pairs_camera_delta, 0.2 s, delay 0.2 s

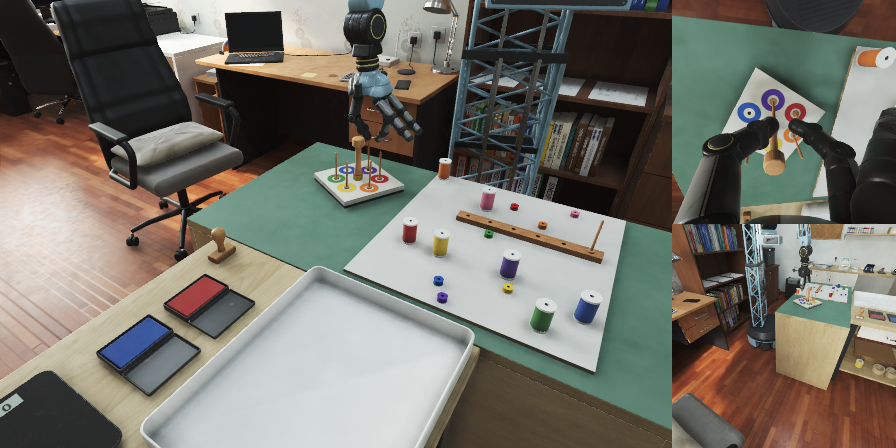R 103 -253 1218, 11 86 50, 84 19 -52, 12, tips 0 -19 176, 30 123 158, 0 16 178, -30 124 158. Base. Camera 1390, -2 -83 -56

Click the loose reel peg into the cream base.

position x=+4 y=+6 z=+1 rotation rx=+0.0 ry=+0.0 rz=-0.1 grip=-1 thumb thumb_x=+0 thumb_y=+0 thumb_z=+0 index index_x=+0 index_y=+2 index_z=-2 middle middle_x=+0 middle_y=+0 middle_z=+0 ring ring_x=+0 ring_y=+1 ring_z=-1 | base forward=+0 left=+0 turn_left=+0.0
